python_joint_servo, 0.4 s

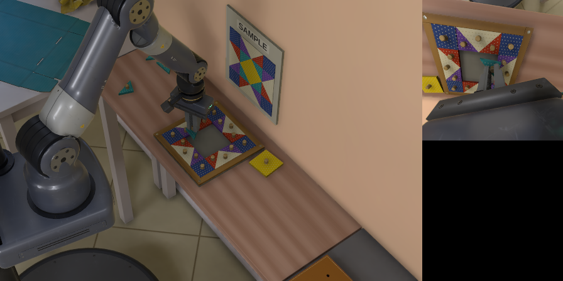R joints -17 48 97 0 34 -17, 463 120 55, 1 0 -100, -56 83 0, 9. Torso joints 532. Base. Camera -40 -1082 1496, 28 59 -76, 90 -43 -1
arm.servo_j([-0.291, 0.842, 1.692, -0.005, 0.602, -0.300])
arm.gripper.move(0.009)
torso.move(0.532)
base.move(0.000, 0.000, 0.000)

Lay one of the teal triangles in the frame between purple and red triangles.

arm.servo_j([-0.281, 0.838, 1.716, -0.017, 0.583, -0.380])
arm.gripper.move(0.000)
